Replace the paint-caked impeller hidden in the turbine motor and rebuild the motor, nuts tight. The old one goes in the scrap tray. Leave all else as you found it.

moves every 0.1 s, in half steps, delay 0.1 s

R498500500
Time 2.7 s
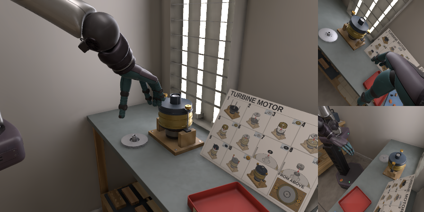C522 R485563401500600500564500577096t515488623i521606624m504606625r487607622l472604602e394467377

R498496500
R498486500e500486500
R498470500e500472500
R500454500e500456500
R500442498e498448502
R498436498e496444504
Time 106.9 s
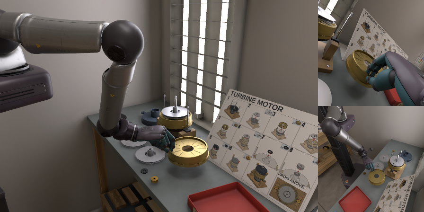C522 R507623441555584505584445505000t515540623i524554625m506555625r490543556l478542551e478519392

R496558498
R496542500
R496524498
hold
hold
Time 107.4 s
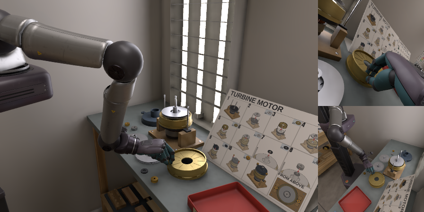C522 R507634441555584505583445505000t515540623i524554625m506555625r490543556l478542551e477531395

R498498500
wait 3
R498498500500500500500t504532483i496484492m499482488
R498496500t501512496i499494498m500493497
Rt500499500i500501500m500501500
R498490498t500497500i499504500m500503500
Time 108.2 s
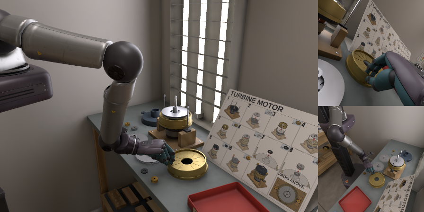C522 R507634441554584504584446505000t515539624i525554625m506555625r490543556l478542551e477531395

R498472498t500496499i500505499m500504499
R498448502500500500500t500485500i500516500m500514499r500500503l500498504
R502418516498496508500t501485501i499513501r500499504l500499503e508416488
R507396534495492518500t500489501m500509500r500498507l501498506e508384488
R514386556495490524500t500497500r500499504
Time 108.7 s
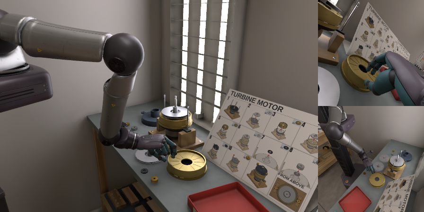C522 R507627441553584504584446506027t515526624i525568625m506568625r490542558l478540553e478524394

R518386577495488528500r500501504l500500503
R517394595495488530500r500500502l500500502
R519398603495488530500r500500502e485372544
R519404609495488530500e480382549
R521408611495488530500r500499501l501500501e476394555
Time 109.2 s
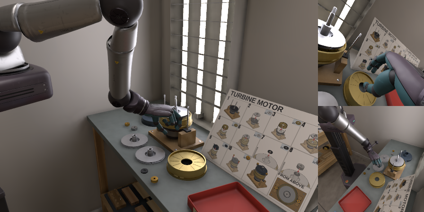C522 R511605457536593504592464514032t515523624i523570626m506570625r490541564l478540558e477496398

R522412617495488530500r500499501e474402565
R524418619495488530500
R524424623495488530500r500500501l500500501
R524432625497488528500e476450579
R520452615497488526500e486480570
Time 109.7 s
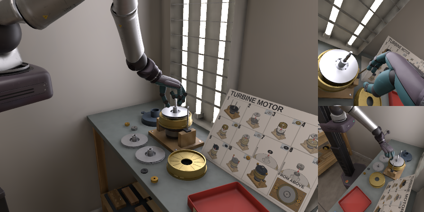C522 R515590478517599502596483522032t515523624i523570626m506570625r490540565l479539559e472476412

R517480597499490522500
R510526562500494514500
R505566530500496508500
R500590508
R500592500
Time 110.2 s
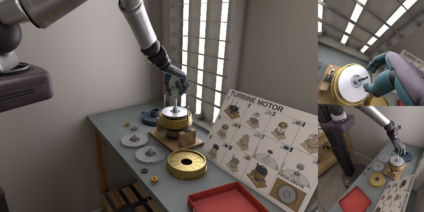C522 R518587499500600501596499529032t515523624i523570626m506570625r490541566l478539560e472478424

R498576498
R498554498e514544508
R498530498e508526502
Re506518500
hold
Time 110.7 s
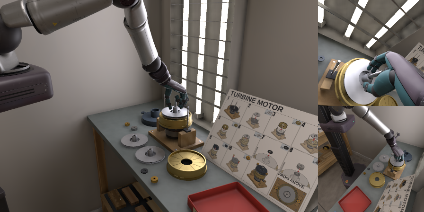C522 R518602499500600501595500530032t515523624i523570626m506570625r490541566l478539560e475488427

hold
hold
Rt500504500i500495500m500496500
hold
Ri500494500m500496501
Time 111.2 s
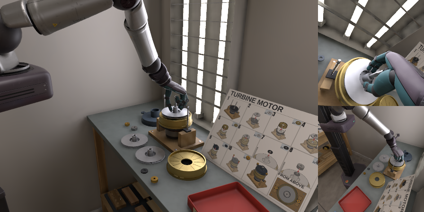C522 R518603499500600501595500530031t515524624i523570626m506570625r490541566l478539560e476489427

Rt500503501i500494500m500496501
Rt500503501i500494500m500495500
Rt500503501i500494500m500494500
Rt500505500i500494500m500494500
Rt500502500i500494500m500494500
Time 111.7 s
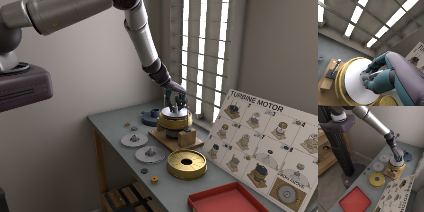C522 R518603499500600501595500530018t515528625i524560626m506562626r490541566l478539560e476489427

Rt500505499i500498499m500498499
Rt501510497i499496498m500497498r500500498l501500499
Rt501516495i499495497m500495496r500500497l501500497
Rt502516495i498493497m500494497
R498486498t501514496r500500497
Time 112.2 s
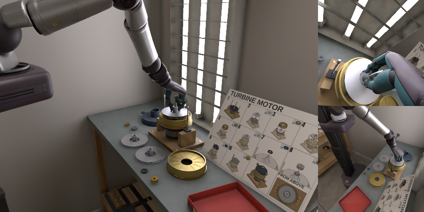C522 R518603499500600501595500530014t515530625i524559626m506560626r490541565l479539559e476489427

R498464500m499493497r500500497l501500498
R498430500l501500498
R498400500r500500497l500500498
R498378498500502500500l500500498e471420475
R498372494
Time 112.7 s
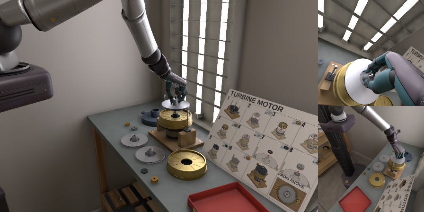C522 R518591499500600501595499530014t515531625i523559625m506560625r490540560l479540555e473482426

R501386476500504500500r500501497l500501498
R506412446500504500500
R509446412500508500500
R514480384500510502500r500501498l500501498
R514510370500510502500
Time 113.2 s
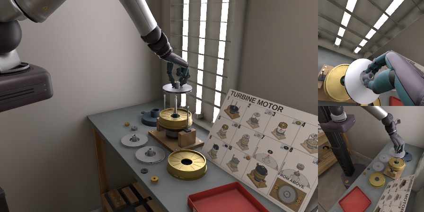C522 R520572490501600501597499526014t515531625i523559625m506560625r490541557l478541552e467466417

R516534368500510502500e494498430
R514552372500510500500r499502499e504514432
R514566378500510500500e512530434
R512580386500510500500e518544439
R511590396500510500500e524562441
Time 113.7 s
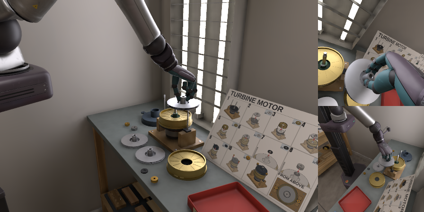C522 R523581464500600501598500519014t515531625i523559625m506560625r490543556l478541551e465465402

R509602408498512500500e530578443
R506610420500512500500
R504620432500510500500
R504626444500510498500e531616461
R501624460500510498500e527618471
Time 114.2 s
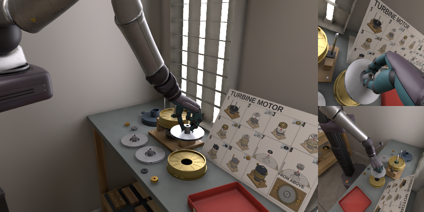C522 R525601447500600501599500512014t515531625i523559625m506560625r489543556l478541551e471481391

R501614476500510498500e523612483
R498586488e516588494
R496550494
hold
hold
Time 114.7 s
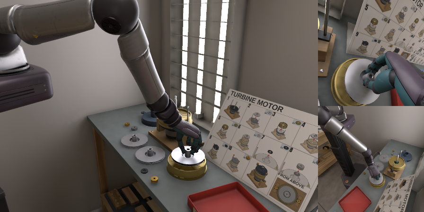C522 R526623442500600501600500506014t515531625i523559625m506560625r489543556l478541551e476502387

R498498500
hold
hold
hold
R496510508
R496524516502500500500
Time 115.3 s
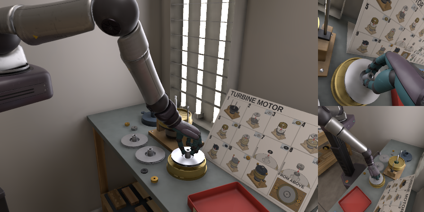C522 R526624442500600501600500506014t515531625i523559625m506560625r489543556l478541551e476502387

R496534516
R496532510
R496520504
R496510500
R498502500500500498500
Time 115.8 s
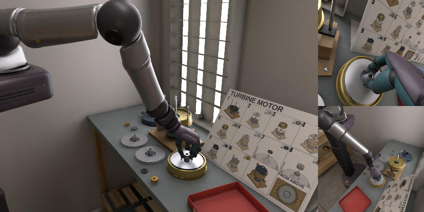C522 R526630444500600502600500506014t515531625i523559625m506560625r489543556l478541551e477508389

hold
hold
hold
Rt500507498i500496499m500497499
R498496500t501500500i500499500m500499500
R498494500t500498500i500502500m500502500
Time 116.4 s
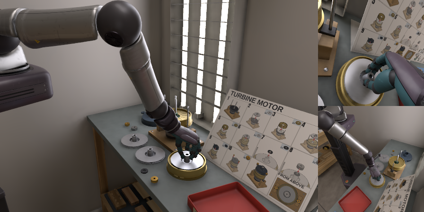C522 R526630444501600502600499506014t515530625i523559625m506560625r489543556l478541551e477509388

R498490500t500496500i499504500m500504500
R496472500t500492500i500511500m500510500r500499502l500499501e496482492
R496450502500500498500i500510500m500509500r501496503l501497503
R488422514502496490500t500497500m500506500r500499505l501498505
R477406533503492480500i500502500r500499504
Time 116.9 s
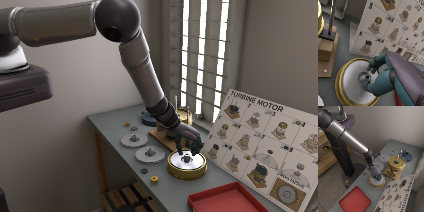C522 R526626444501600502600499506031t515523625i524568626m506569626r490542557l478540552e476506388

R462402561505488472500r500500507e490462488
R451410583505486468500r500499505l500501503e498482504
R443424602507486466500e507502522
R436434612507486466500r500500502l500500503e515514542
R434448618507486466500e520528561
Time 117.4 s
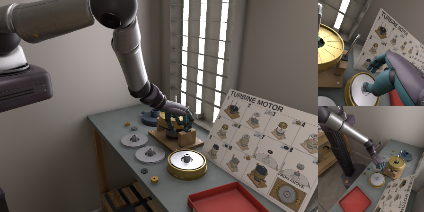C522 R518606459521598506597478514033t515523625i523570626m506571626r490540565l478540558e475498387

R432456620505486466500e524534577
R430468622507486464500e523548593
R430480622507486464500e521554605
R437502608507488468500e515566603
R447520590505490472500e509570598
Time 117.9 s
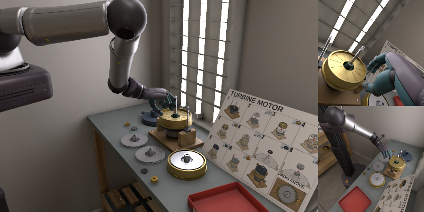C522 R506599484543589513586455522033t515523625i523570626m506571626r490540566l478539559e479506403

R464546557503492480500
R481562529
R492558510
R496546500
R498528498
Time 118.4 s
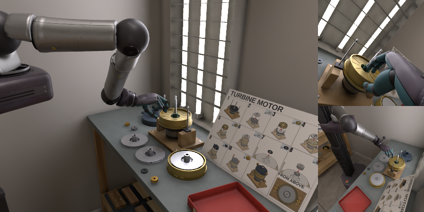C522 R501608494552584517580445525033t515523625i523570626m506571626r490540566l478539559e480519417

Re498516498
hold
hold
hold
hold
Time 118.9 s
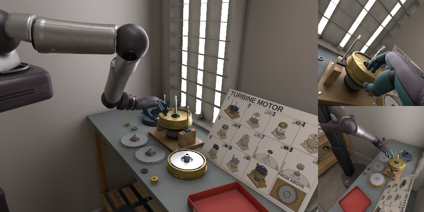C522 R500611494552584517580446525033t515523625i523570626m506571626r490540566l478539559e480522418

Rt500506500i500494500m500495500
hold
Rt500506500i500494500m500495500
Rt500506500i500494500m500494500
Rt500505500i500494500m500495500
Rt500505500i500494500m500494500
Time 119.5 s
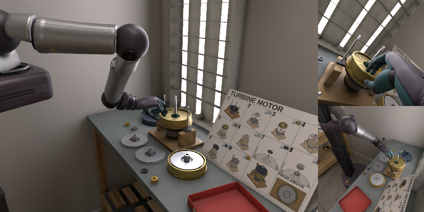C522 R500611494552584517580446525017t515531625i524562626m506563626r490540566l478539559e480522418

Rt500505500i500494500m500494500
Rt500506500i500494500m500494500
Rt500506500i500493500m500494500
Rt500501499i500498499m500494499
Rt501511496i498493497m500495497r500500499
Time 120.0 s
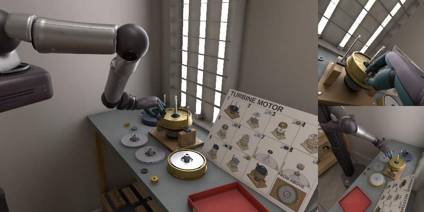C522 R501611494552584517580446525005t515536625i524556627m506556626r490540566l478539559e480522418

Rt503529486i496484492m499488492r500500497l501500498
Rt507544474i494477488m499481487
Rt508546471i494475487m498479486r500500497l501501497
Rr500500497
Rr500500497l501500498
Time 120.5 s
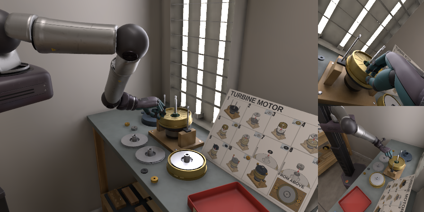C522 R500611494551584517580446525000t515539623i525554626m505555625r490540563l479540557e480522418

R498486500m498478486r500500497l500500498
R498468500r500500497l500500498
R498446500
R498426498r500501497l500501498
R498430498
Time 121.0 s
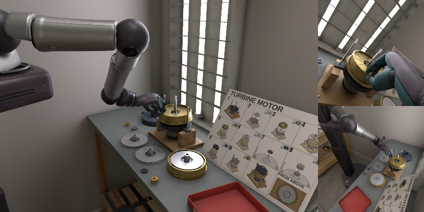C522 R500606494551584517580446525000t515540623i524554626m506555625r490540559l479540554e480519417

R498452498e500474486
Ri493475486r500501499l500501498e500492490
hold
hold
R498496500502500498500t508543473r499501499
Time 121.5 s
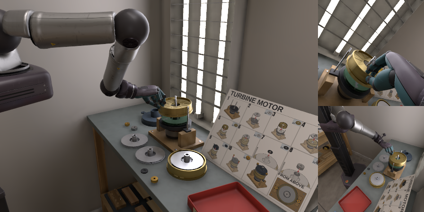C522 R500598494551584517580446525000t515540623i524554625m506555625r490542557l478542551e480513415

hold
hold
R498470498500500498500
R498440498
R498400498
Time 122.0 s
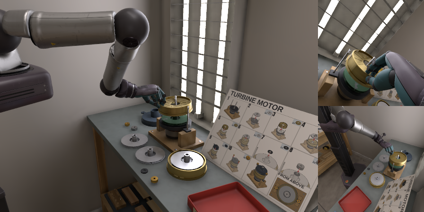C522 R500596494552584517580446525000t515539624i524553625m506555625r490542556l478542551e480512414

R498378496e491408468
R500368486500502498500e485404456
R501374470500506500500e480408447
R506400438500508500500e474418431
R511432406500510498500e471432413
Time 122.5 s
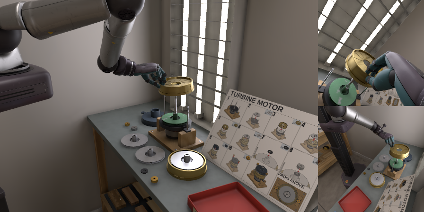C522 R501572491552584516581446523000t515539624i524553625m506555625r490542556l478542551e478494407

R514476380500510498500e471458403
R516510370500510498500e473484403
R514542370500510500500e477508411
R514564378500512500500e484530423
R511584390500512500500e494548438
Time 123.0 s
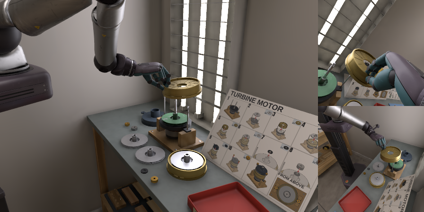C522 R504571467553584512582445518000t515539624i524553625m506555625r490542556l478542551e472486389

R509598400500510498500e500566450
R509610414500510498500e505582462
R504618428500510498500e509592474
R504626444500512498500e512604490
R501630456500510500500e510610500
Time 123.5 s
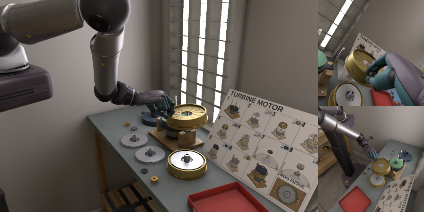C522 R507592447554584508583445511000t515539624i524553625m506555625r490542556l478542551e472500378

R499624472500510500500e508608510
R498606484500508500500e504596514
R496570494
hold
hold
